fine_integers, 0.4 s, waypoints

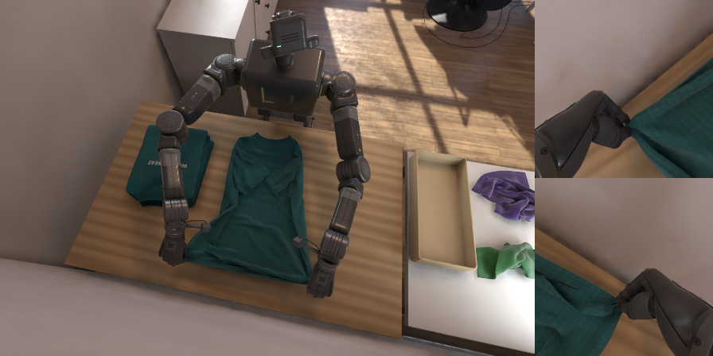R 768 -215 77, 5 -1 -100, 100 -6 5, 0, tips 15 42 125, 22 52 126, 2 49 125, -13 47 121, -28 49 109. L 766 238 77, 4 -1 -100, -100 9 -4, 0, tips 14 -35 124, 22 -48 125, 2 -46 125, -13 -47 121, -28 -49 109. Base. Camera 834 112 1070, -39 -9 -92, -21 98 -1
76761,-21532,7691,22592,21236,512,0,1453,4179,12477,2207,5177,12612,168,4923,12543,-1289,4721,12118,-2774,4866,10919,76614,23769,7674,-21019,22976,-555,0,1439,-3486,12389,2177,-4845,12509,243,-4650,12481,-1287,-4693,12115,-2802,-4913,10932,0,0,0

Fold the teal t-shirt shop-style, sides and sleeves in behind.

77056,-21418,5435,22639,21252,465,0,2037,7942,10396,1833,2833,11487,454,3975,12007,-1284,4747,12156,-2756,4952,10909,76827,23744,5303,-21047,23010,-497,0,1953,-6942,10690,1801,-2775,11445,544,-3785,11990,-1286,-4687,12115,-2786,-4964,10928,-43,-4,0
